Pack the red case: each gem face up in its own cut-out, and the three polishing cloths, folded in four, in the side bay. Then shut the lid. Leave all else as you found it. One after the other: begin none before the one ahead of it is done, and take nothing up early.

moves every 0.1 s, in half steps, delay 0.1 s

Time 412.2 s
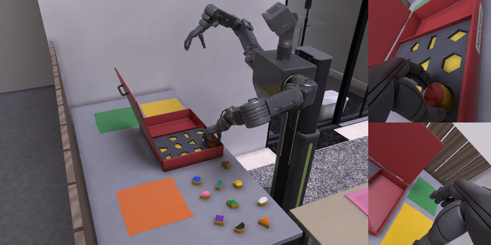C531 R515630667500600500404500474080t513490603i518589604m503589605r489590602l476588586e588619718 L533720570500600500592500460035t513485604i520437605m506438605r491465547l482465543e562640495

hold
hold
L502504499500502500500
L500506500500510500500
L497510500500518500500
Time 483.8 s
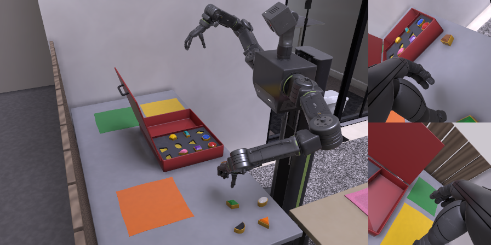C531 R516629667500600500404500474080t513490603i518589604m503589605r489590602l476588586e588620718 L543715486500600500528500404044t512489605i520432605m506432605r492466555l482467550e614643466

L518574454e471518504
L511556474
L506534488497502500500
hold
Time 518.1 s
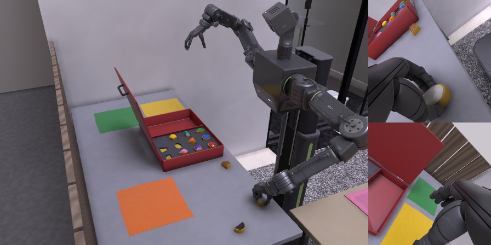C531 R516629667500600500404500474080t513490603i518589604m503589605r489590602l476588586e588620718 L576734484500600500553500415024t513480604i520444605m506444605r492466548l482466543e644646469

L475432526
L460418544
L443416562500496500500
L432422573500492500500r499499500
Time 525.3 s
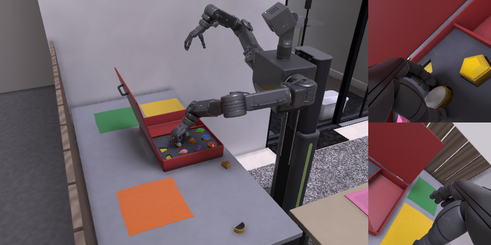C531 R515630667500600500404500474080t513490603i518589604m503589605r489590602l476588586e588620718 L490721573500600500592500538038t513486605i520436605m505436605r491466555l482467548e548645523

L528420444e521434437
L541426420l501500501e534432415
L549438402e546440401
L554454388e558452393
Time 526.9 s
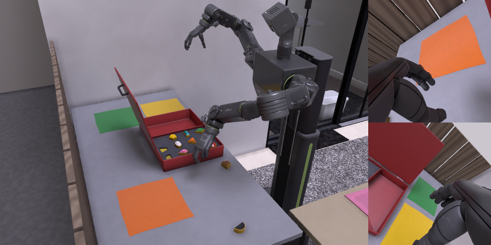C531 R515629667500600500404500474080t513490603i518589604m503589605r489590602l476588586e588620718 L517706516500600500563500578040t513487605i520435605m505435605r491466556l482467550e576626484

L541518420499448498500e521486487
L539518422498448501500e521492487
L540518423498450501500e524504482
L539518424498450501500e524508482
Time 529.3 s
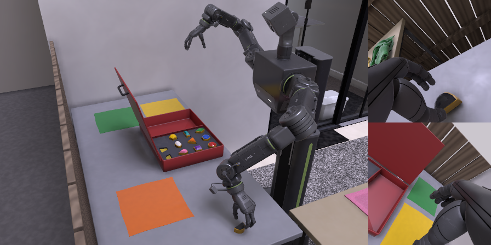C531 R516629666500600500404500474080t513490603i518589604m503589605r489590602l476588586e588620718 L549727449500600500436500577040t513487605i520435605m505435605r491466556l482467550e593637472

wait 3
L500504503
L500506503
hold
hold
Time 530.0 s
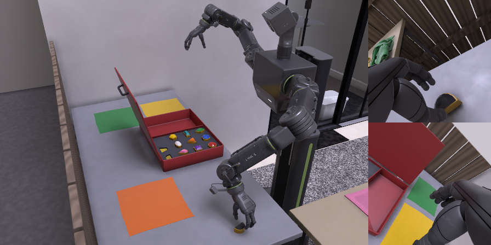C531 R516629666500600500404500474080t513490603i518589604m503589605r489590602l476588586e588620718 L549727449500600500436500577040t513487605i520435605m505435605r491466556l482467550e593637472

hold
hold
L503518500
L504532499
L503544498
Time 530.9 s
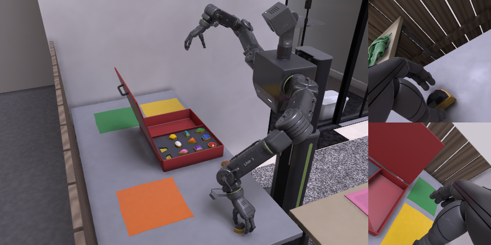C531 R515629666500600500404500474080t513490603i518589604m503589605r489590602l476588586e588620718 L549734449500600500436500577040t513487605i520435605m505435605r491466556l482467550e590641473

hold
hold
Lt500497500i500503500m500503500
Lt500494500i500505500m500505500
Li500505500m500505500
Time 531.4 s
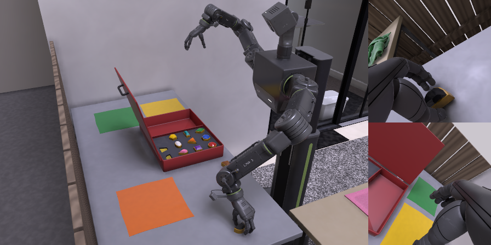C531 R516629666500600500404500474080t513490603i518589604m503589605r489590602l476588586e588620718 L549734449500600500436500577035t513485605i520437605m505437605r491466556l482467550e590641473

Lt500495500i500505500m500505500
Lt500495500i500505500m500505500
Lt500495500i500506500m500505500
Lt500495500i500506500m500505500
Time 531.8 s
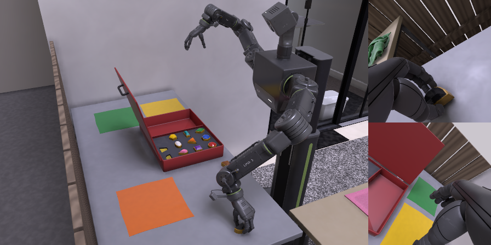C531 R516629666500600500404500474080t513490603i518589604m503589605r489590602l476588586e588620718 L549734449500600500436500577023t513479605i520443606m505443606r491466556l482467550e590641473

Lt500500499i500501500
Lt500494498i499503499m500503499
Lt501487496i499505498m500504497r500500498l500500498
Lt501483496i499507498m500506497
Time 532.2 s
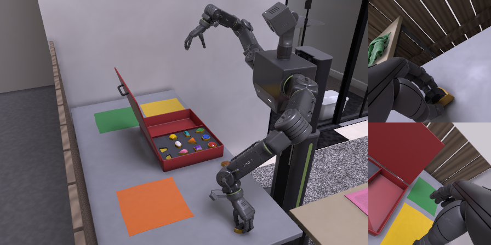C531 R516629666500600500404500474080t513490603i518589604m503589605r489590602l476588586e588620718 L549734449500600500436500577021t513478604i520445605m505445605r491466555l482467549e590641473

Lr500500497
Ll501500498
Li499508498r500500498
Lr500500498l500500498
hold
Lr500500498l500500498
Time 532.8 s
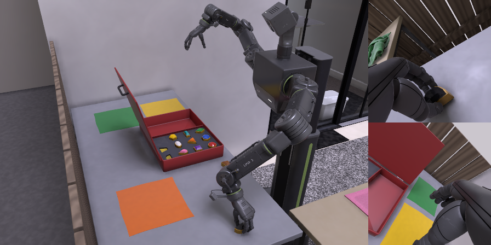C531 R516629666500600500404500474080t513490603i518589604m503589605r489590602l476588586e588620718 L549734449500600500436500577020t513477604i520445605m505445605r492466551l482467546e590641473

L501502502
L494486509500502500500r500499498l500499498
L487468522500506500500
L472450540500516500500e497466502
L461444558500528500500r500499499l500499499e492458506
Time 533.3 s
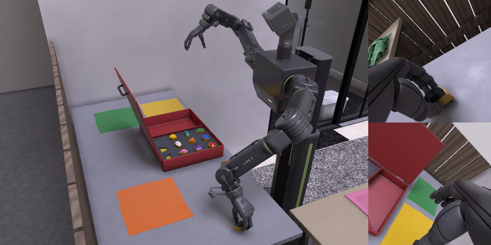C531 R516629666500600500404500474080t513490603i518589604m503589605r489590602l476588586e588620718 L548730451500600500438500579020t513477604i520445605m505445605r492466549l482466543e591639473

L454444569500540500500
L451452571500546500500
L454458569500548500500
L454464566502548499500t502486496r500499499
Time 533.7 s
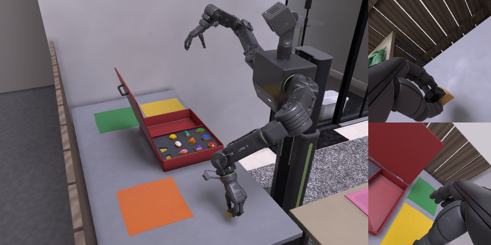C531 R516629667500600500404500474080t513490603i518589604m503589605r489590602l476588586e588620718 L540722462500600500457500590020t513477604i520445605m505445605r492465548l482465543e589633474

L457468564502548499500
L461474561502548499500e482476513
L461476558500548500500e487472512
L463478557500548500500
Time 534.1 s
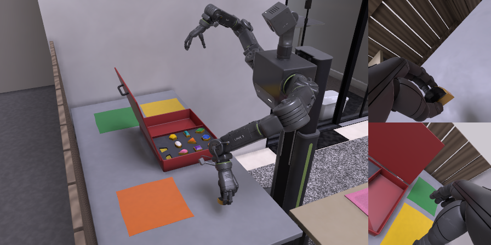C531 R516629666500600500404500474080t513490603i518589604m503589605r489590602l476588586e588620718 L534717471501600500481500598020t513477604i520445606m505445605r492464547l482465543e587629476

L463478554500548500500
L463480554500550500500
L463480554501550502500
L463482554501548502500
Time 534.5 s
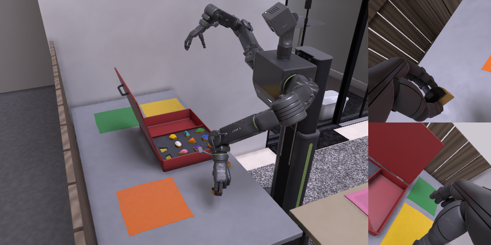C531 R516629667500600500404500474080t513490603i518589604m503589605r489590602l476588586e588620718 L528713479501600499507500600020t513477604i520445606m505445605r492464547l482465543e585626477

L463484554501548502500e488482511
L463484554500548500500
L463484554500550500500
L463484554500548500500e492496506
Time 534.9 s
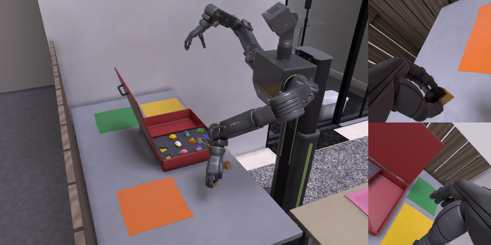C531 R515629667500600500404500474080t513490603i518589604m503589605r489590602l476588586e588620718 L522710488501600499532500595020t513477604i520445606m505445605r492464547l482465543e583624479

L464486556501550502500e497508500
L464486556501548502500e499518496
L462486556501548502500e498518497
L459488560501548502500e493516500
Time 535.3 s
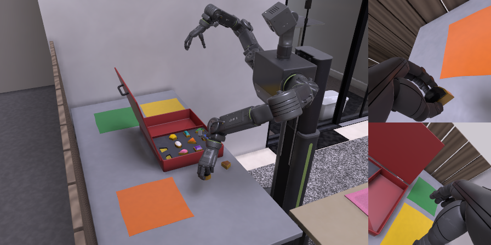C531 R516629667500600500404500474080t513490603i518589604m503589605r489590602l476588586e588620718 L516707496500600499555500584020t513477604i520445606m505445605r492464547l482465543e582625479

L458488561500550500500e490516503
L456488565501550502500e486518505
L455488568500550500500e482518509
L451490571501548502500e477520512
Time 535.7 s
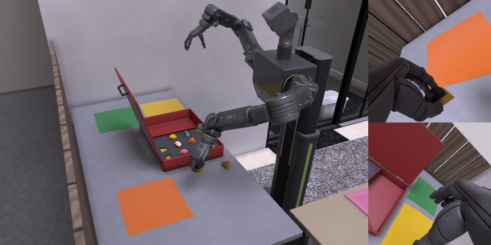C531 R515629667500600500404500474080t513490603i518589604m503589605r489590602l476588586e588620718 L509705506501600499575500567020t513477604i520445606m505445605r492464547l482465543e580628480

L445490578501548502500e469520518
L440492587501546502500e455510533
L436494595501538502500
L432498603501528502500
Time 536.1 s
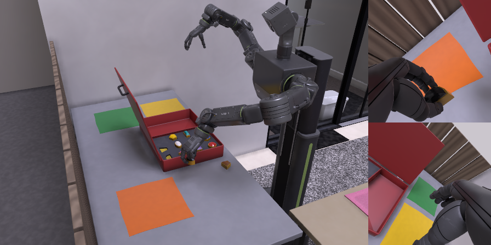C531 R516629666500600500404500474080t513490603i518589604m503589605r489590602l476588586e588620718 L500703518500600499588500547020t513477604i520445606m505445605r492464547l482465543e574629484

L428504605
L428512608e420516584
L429526607e420522594
L432536603e427530596
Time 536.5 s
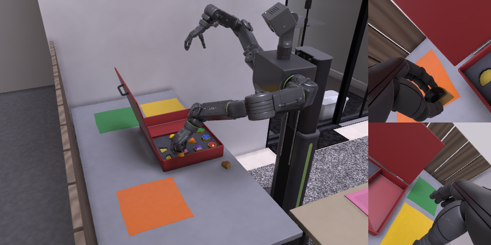C531 R515630667500600500404500474080t513490603i518589604m503589605r489590602l476588586e588620718 L489704534500600500591500541020t513477604i520445606m505445605r492464547l482465543e562632496

L439558592e436544595
L448572578501500502500
L464580556
L478576534
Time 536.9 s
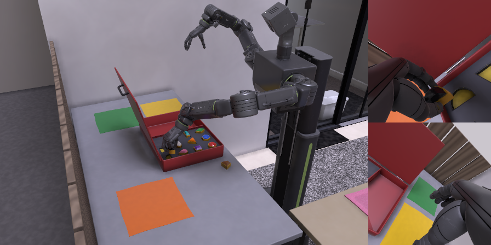C531 R515630667500600500404500474080t513490603i518589604m503589605r489590602l476588586e588620718 L480714547501600500592499540020t513477604i520445606m505445605r492464547l482465543e553639510

L492556516
hold
hold
L502506499
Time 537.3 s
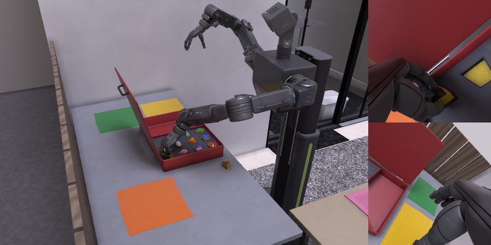C531 R515630667500600500404500474080t513490603i518589604m503589605r489590602l476588586e588620718 L479720549500600500592500540020t513477604i520445606m505445605r492464547l482465543e552644513

hold
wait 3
L503500498
L502498496
hold
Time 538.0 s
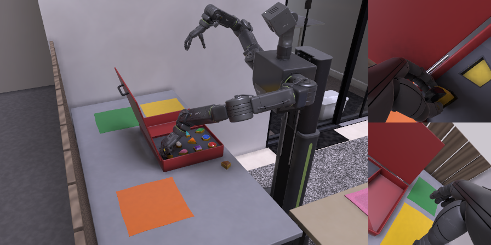C531 R515630667500600500404500474080t513490603i518589604m503589605r489590602l476588586e588620718 L479721549500600500591500540020t513477604i520445606m505445605r492464547l482465543e552644513

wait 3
L503502500
L503506500500502500500
L503508500
L502510499
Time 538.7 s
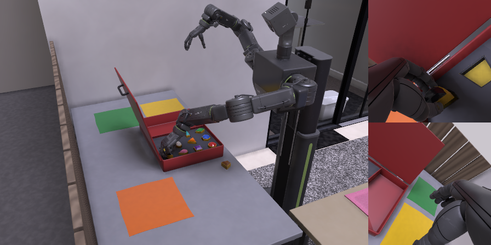C531 R515630667500600500404500474080t513490603i518589604m503589605r489590602l476588586e588620718 L479721549500600500592500540020t513477604i520445606m505445605r492464547l482465543e552644513

L502510499
L502510499
L502510499
L502510499
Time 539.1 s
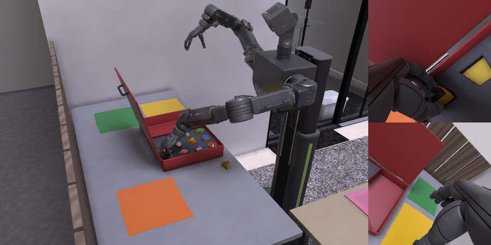C531 R515630667500600500404500474080t513490603i518589604m503589605r489590602l476588586e588620718 L479722549500600500592500540020t513477604i520445606m505445605r492464547l482465543e552645513

hold
hold
hold
hold
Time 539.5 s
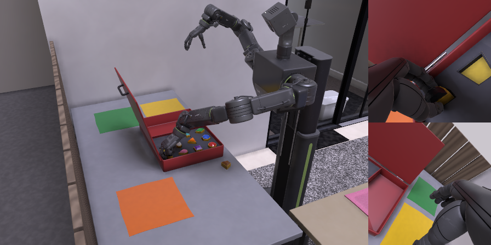C531 R515630667500600500404500474080t513490603i518589604m503589605r489590602l476588586e588620718 L479723549500600500592500540020t514477604i520445606m505445605r492464547l482465543e552646513

L503500500t501493498i499504499m500503499
Lt501500500i500500501m500501500
L504498499t500501500i500499500m500499500
L504498499t500501500i500498500m500498500
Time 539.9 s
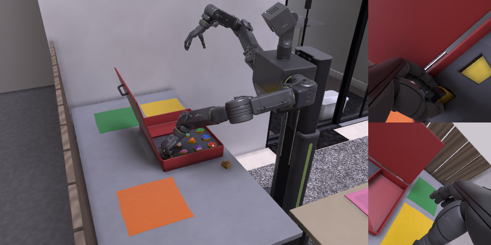C531 R515630667500600500404500474080t513490603i518589604m503589605r489590602l476588586e588620718 L479723549500600500592500540022t514479605i521444606m505444605r492464547l482465543e552646513

Lt500502500m500498500
Lt500503500i500497500m500497500
Li500496500
Lm500498500r500501504l500501501
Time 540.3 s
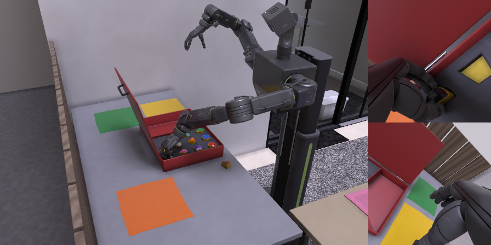C531 R515630667500600500404500474080t513490603i518589604m503589605r489590602l476588586e588620718 L479723549500600500592500540027t513481605i521441606m505441605r492464547l482465543e552646513

Lr500501503l501502502
Lm500498500r500500503l501502502
L502498499r500500502l501501502
L504480499l500500501
